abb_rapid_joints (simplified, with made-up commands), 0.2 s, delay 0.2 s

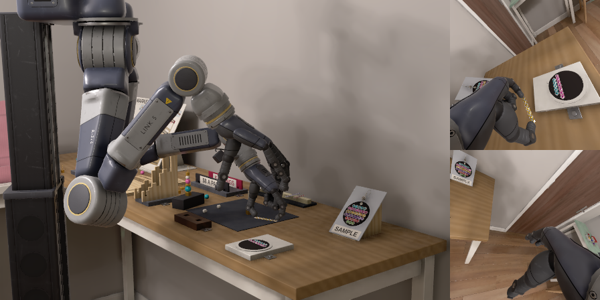R joints 95 24 -56 129 41 -103 -12, 348 -350 252, 0 0 -100, 100 0 0, 96, tips 15 -12 123, 21 106 124, 4 106 125, -13 107 122, -28 104 102. L joints -3 4 -8 95 19 -66 -32, 449 71 60, 1 0 -100, -76 65 0, 36, tips 16 -12 114, 15 -82 115, 6 -45 63, -10 -42 56, -22 -41 51. Torso joints 732. Base. Camera 182 -1493 528, 10 98 -18, 99 -11 -2
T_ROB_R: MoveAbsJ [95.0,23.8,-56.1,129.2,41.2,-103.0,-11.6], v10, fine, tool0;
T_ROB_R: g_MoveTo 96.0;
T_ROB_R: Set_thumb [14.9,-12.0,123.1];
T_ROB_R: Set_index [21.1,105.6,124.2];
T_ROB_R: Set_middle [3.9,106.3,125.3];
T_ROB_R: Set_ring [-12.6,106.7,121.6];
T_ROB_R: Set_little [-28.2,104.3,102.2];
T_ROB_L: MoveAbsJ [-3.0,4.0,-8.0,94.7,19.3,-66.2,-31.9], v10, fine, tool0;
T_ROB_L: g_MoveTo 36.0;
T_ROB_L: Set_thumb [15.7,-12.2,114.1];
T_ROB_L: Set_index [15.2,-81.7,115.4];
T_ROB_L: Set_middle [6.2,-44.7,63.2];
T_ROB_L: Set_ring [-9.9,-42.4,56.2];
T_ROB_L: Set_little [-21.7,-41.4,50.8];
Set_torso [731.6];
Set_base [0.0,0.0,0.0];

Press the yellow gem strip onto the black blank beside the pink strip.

T_ROB_L: MoveAbsJ [-8.1,4.1,-13.0,92.9,22.9,-66.4,-38.0], v200, fine, tool0;
T_ROB_L: g_MoveTo 21.0;
T_ROB_L: Set_thumb [16.0,-18.2,113.4];
T_ROB_L: Set_index [15.8,-76.3,114.5];
T_ROB_L: Set_ring [-10.4,-41.9,56.8];
T_ROB_L: Set_little [-21.2,-41.0,51.7];
Set_base [-0.1,0.2,0.0];
